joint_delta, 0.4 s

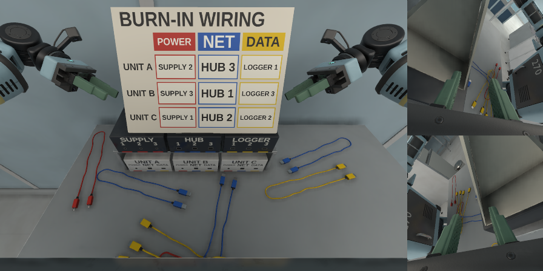R joints 104 48 -74 67 143 -93 -48, 535 -237 290, -27 84 -47, 87 0 -50, 44. L joints 106 48 -76 65 145 -95 -50, 538 248 294, -27 -85 -46, -87 0 50, 44. Torso joints 454. Base. Head 0 48. Camera 164 0 548, 67 0 -74, 0 -100 0

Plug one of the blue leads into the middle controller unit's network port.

R500499500495501495501500 L500501501498499497500500 B500500500
